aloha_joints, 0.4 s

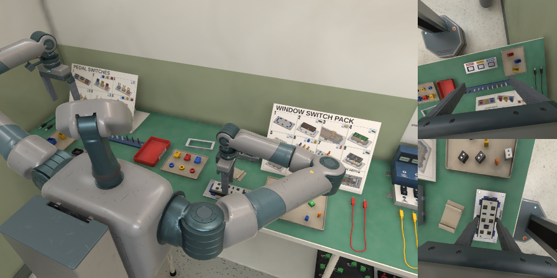R joints 81 38 -86 126 83 -93 -6, 474 -142 58, 0 0 -100, -100 -6 0, 52. L joints 1 112 9 101 113 -95 13, 436 588 300, 0 0 -100, 0 100 0, 128. Torso joints 661. Base. Camera -295 -442 992, 69 34 -64, 42 -91 -3
[0.014, 1.954, 0.152, 1.761, 1.979, -1.651, 0.234, 1.00, 1.416, 0.663, -1.497, 2.199, 1.457, -1.624, -0.106, 0.41, 0.661, 0.000, 0.000, 0.000]

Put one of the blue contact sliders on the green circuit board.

[0.015, 1.954, 0.153, 1.763, 1.980, -1.651, 0.236, 1.00, 1.439, 0.782, -1.477, 2.191, 1.493, -1.626, -0.185, 0.16, 0.661, 0.000, 0.000, 0.000]
